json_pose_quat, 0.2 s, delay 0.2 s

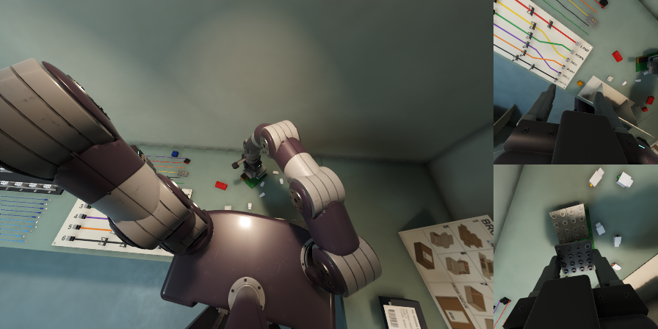R 441 83 105, 0 0 -100, -60 -80 0, 63. L 191 415 402, 0 0 -100, 49 -87 0, 74. Base. Head 12 60. Camera 7 16 929, 49 10 -87, 21 -98 0
{"right": {"position": [0.441, 0.083, 0.105], "rotation": [0.001, -0.950, 0.313, -0.001], "gripper": 0.063}, "left": {"position": [0.191, 0.415, 0.402], "rotation": [0.001, 0.967, 0.255, -0.002], "gripper": 0.074}, "base": [0.000, 0.000, 0.000], "head": [0.208, 1.047]}

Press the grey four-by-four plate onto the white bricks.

{"right": {"position": [0.490, 0.052, 0.099], "rotation": [0.000, -0.957, 0.289, -0.005], "gripper": 0.053}}
